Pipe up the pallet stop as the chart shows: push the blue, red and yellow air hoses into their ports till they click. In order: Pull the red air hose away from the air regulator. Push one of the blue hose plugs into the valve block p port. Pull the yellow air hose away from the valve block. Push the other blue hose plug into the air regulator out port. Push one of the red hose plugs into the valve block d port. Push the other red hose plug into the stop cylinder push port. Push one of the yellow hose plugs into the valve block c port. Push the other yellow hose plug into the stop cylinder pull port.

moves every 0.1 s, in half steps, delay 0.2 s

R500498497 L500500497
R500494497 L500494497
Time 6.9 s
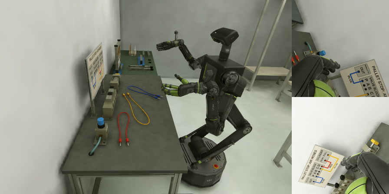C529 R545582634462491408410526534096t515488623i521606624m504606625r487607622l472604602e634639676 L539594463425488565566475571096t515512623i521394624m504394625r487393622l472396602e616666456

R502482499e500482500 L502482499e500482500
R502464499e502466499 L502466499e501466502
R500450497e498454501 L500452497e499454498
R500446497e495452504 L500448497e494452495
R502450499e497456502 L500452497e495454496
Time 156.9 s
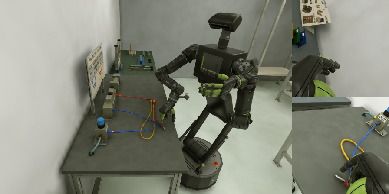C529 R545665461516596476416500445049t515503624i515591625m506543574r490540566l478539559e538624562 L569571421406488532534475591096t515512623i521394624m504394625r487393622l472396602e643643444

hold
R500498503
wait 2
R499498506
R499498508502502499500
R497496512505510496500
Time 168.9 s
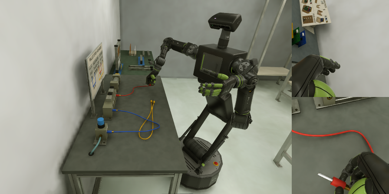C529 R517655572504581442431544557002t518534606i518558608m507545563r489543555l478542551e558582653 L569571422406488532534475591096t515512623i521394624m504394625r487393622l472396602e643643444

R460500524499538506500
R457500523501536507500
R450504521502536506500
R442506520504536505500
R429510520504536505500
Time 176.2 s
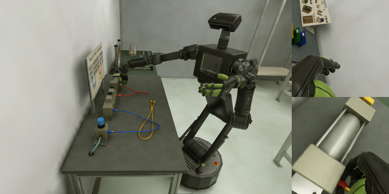C529 R452667581489592461489537592002t517535606i518557608m507545563r490544555l478542551e530608610 L569571421406488532534475591096t515512623i521394624m504394625r487393622l472396602e643643444

Rt501515491i503485490m500500499
Rt501511494i503488493l500500499
Rt501509495i502490494
Rt500505498i500494498l500501500 L507502499
R504496502t500501500i500499500m500500501l500500501 L516510498
Rt500498500i500501500 L525526490496502495500
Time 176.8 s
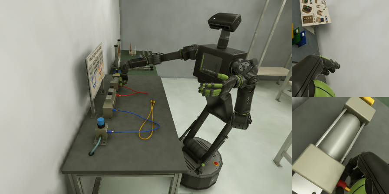C529 R452667581489592461489538592002t518534606i519558608m507545562r490543555l478542550e530608610 L569572421406488532534475591096t515512623i521394624m504394625r487393622l472396602e644644444

R504494502t500496499i500503499 L531542481490506490500
R505492504t499492500i499509499m500499503r500498502l501500501 L538554473484510482500
R505490504t499492501i498509499m500499507r500499503l501498505 L542560470478512474500
R505486504t500497500i499506500m500498507r500498507l501499503 L547562469473514468500
R506480505i500501500m500499507r500499504l501498505 L548562470471516467500
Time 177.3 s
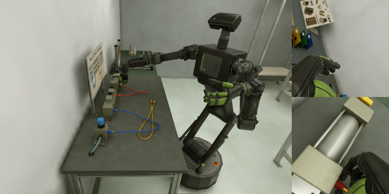C529 R453666582489592461489537592014t517526607i518566608m507544566r490542557l478542552e530608611 L577584416408504538537481591096t515512623i521394624m504394625r487393622l472396602e658646445

R516468511m500500505r500497504l500500503 L550562473471516467500
R530454519t500501500r500498504e513480546 L556562477471516467500
R547446512500494503500l500500502e521474562 L566564484471516467500
R567446486500484510500m500500501 L575564492471516467500
R580450460501474514500r500501501 L581564500471516467500e553498519
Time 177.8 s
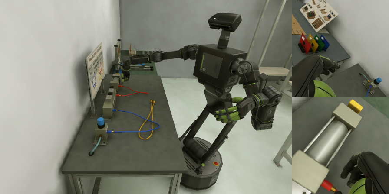C529 R459656585489591461487537592014t517526606i518567608m507544573r490539564l478540557e533604621 L592604410422543545547492588096t515512623i521394624m504394625r487393622l472396602e676642443

R580452440499466516500r500501501l501500501 L586564506473516468500
R576458428498462517500r500501501 L589564510474514470500
R573460425496462518500 L588564512475514471500
R572460423495462519500l500499501 L586564516476514473500
R571462422492464519500 L586564519478514474500
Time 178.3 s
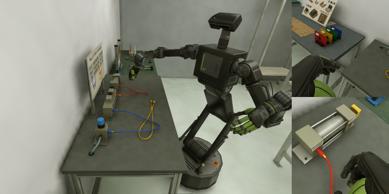C529 R480644569486589457455533583013t517527606i518567608m507543574r490540566l479540559e540600633 L617623411445573540557499582096t515512623i521394624m504394625r487393622l472396602e691643452

R571464422491464517500 L580560519483510478500
R571466422489462516500 L568552516488508484500
R571470422488462514500 L549542510493504491500
R569474423488464514500e492504486 L531530504
R565480427489470511500 L516518501
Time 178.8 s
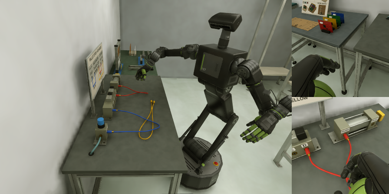C529 R500634548488583445425528559013t517527606i518567608m507543574r490540566l478539559e540601633 L636638415461586532564500577096t515512623i521394624m504394625r487393622l472396602e701646467

R556486436492478509500 L507508499
R543492451495488504500
R528496468 L498498501
R515498483498498501500
R506498495
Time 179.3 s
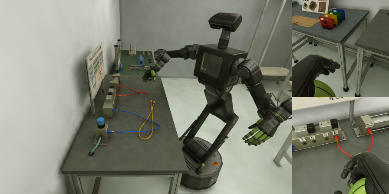C529 R514631533492579439414526544013t517527606i518567608m507543574r490540566l478539560e536605625 L639641415461587532564500577096t515512623i521394624m504394625r487393622l472396602e701646470

hold
hold
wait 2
R498500501
R498502501 L501496502
hold
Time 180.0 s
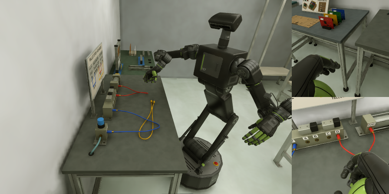C529 R515631532492578438414525543013t517527606i518567608m507543574r490540566l478539559e536606625 L639641416461587532564500577096t515512623i521394624m504394625r487393622l472396602e701646470

hold
hold
B500499497
B501495490
B502489480
R496500505 B503483469
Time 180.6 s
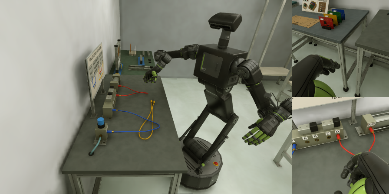C529 R515631533492578438414525544013t517527606i518567608m507543574r490540566l478539560e536606627 L638641416462586532564500577096t515512623i521394624m504394625r487393622l472396602e700646470

R493500508499500498500 B504478458
R496500505 B504473449
B505468442
B505465435
B505463429
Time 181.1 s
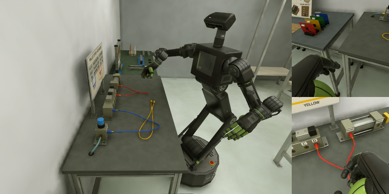C529 R507631561483578440421526556013t517527606i518567608m507543574r490540566l478539559e543605653 L611641426467586538575500566096t515512623i521394624m504394625r487393622l472396602e678646471

B505460425
B506458422
B506458422
B505458422
B505460424
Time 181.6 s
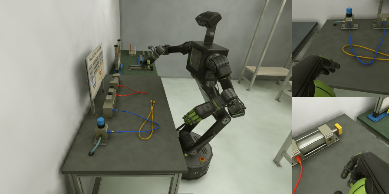C529 R503631614467578447440526576013t517527606i518567608m507543574r490540566l478539560e565606694 L567641457479586545590500543096t515512623i521394624m504394625r487393622l472396602e643646481

B505461427
B505464432
B505467439
R502498499 B504472446
B503476455
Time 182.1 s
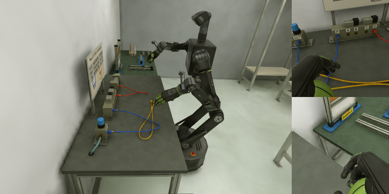C529 R515631667454578458463526589013t517527606i518567608m507543574r490540566l478539560e595605725 L533641498492587549599500517096t515512623i521394624m504394625r487393622l472396602e614646499

B503481464
B503487475
B502493486
hold
hold
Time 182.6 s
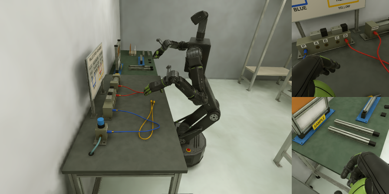C529 R527631692448578465476526593013t517527606i518567608m507543574r490540566l478539560e611606736 L521640521499587550600500503096t515512623i521394624m504394625r487393622l472396602e602646510

hold
hold
hold
hold
hold
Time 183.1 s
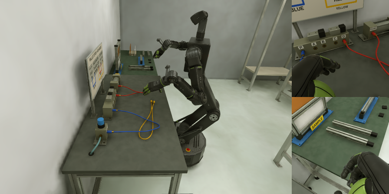C529 R527631691448578465476526594013t517527606i518567608m507543574r490540566l478539560e611606736 L520641521499586550600500503096t515512623i521394624m504394625r487393622l472396602e602646509

hold
hold
Li499500500m500504500
Li498500500m500524497r500516501l500505502
Li496500500m501551480r500543492l502529507
Li495500500m502556456r502563465l506558492
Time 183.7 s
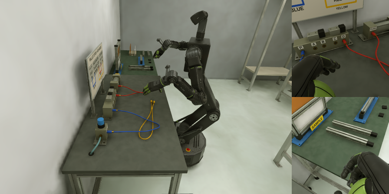C529 R527631691448578465476526594013t517527606i518567608m507543574r490540566l478539560e611606736 L520641521499587550600500503096t515512623i521394624m504396625r487393622l472396602e602646510

Lm502536456r503549448l507559464
Lm501513472r502524457l505535455
Lm501503491r501504479l501509468
Lm500501495l500499486
Lt500497501i500503501r500499495l501499494
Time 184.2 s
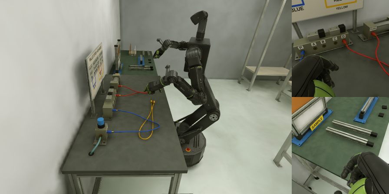C529 R527631691448578465476526594013t517527606i518567608m507543574r490540566l478539560e611606736 L520641521499587550600500503071t515512623i515396624m506456579r490460572l479462569e602646510

L501506502t500488501i500512501
L501516504t500489501l500500498
L498532507t500489500i500506500
L497544510500502500500t500491501i500506501m500500499r500500499l500500499
L499552511t500497500i500501500r500501500
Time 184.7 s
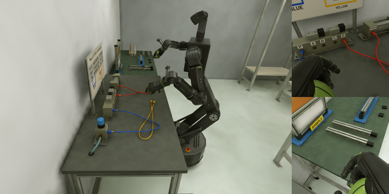C529 R527631691448578465476526594013t517527606i518567608m507543574r490540566l478539560e611606736 L520643522499586550600500503054t515501624i515408626m506457575r490460566l479461560e604647512

L499554511498502501500t500490500i500509500r500500499
L499542508t501481499i501518499m500500497r500500497l500500498
L499528506t500502500i500498500m500500501r500500501l500500501
L500514503m500500501r500500501
hold
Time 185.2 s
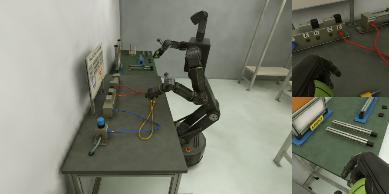C529 R527631691448578465476526594013t517527606i518567608m507543574r490540566l478539560e611606736 L520656524499587550600500501031t516485625i516421626m506456572r490460564l479461558e608650517

Li499496499
hold
hold
L501500504
L497502510498500501500
L493506521491500505500
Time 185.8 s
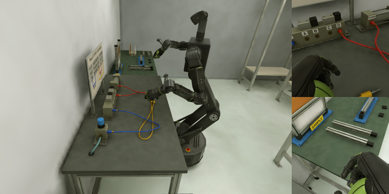C529 R527631691448578465476526594013t517527606i518567608m507543574r490540566l478539559e611606736 L519658525499587550600500501049t515497625i515410625m506456574r490460566l479461560e608651518

L492508532485498509500
L492512542480498513500
L490514549474498515500
L488514553474498515500
L487514551480498513500e514512535
